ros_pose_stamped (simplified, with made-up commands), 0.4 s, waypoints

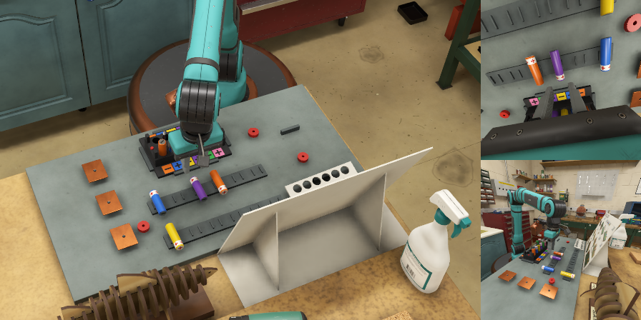R 714 -235 85, -9 -2 -100, 18 -98 0, 29. Base. Camera 1774 -478 1411, -61 20 -77, 26 96 5
pose: {position: {x: 0.7144, y: -0.2354, z: 0.0853}, orientation: {x: 0.995, y: 0.089, z: -0.044, w: 0.005}}
gripper: {position: 0.0286}
base: {forward: 0.0000, left: 0.0000, turn_left: 0.000}

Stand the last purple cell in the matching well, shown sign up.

pose: {position: {x: 0.7146, y: -0.2359, z: 0.0425}, orientation: {x: 0.995, y: 0.090, z: -0.044, w: 0.005}}
gripper: {position: 0.0256}
base: {forward: -0.0001, left: 0.0000, turn_left: 0.000}
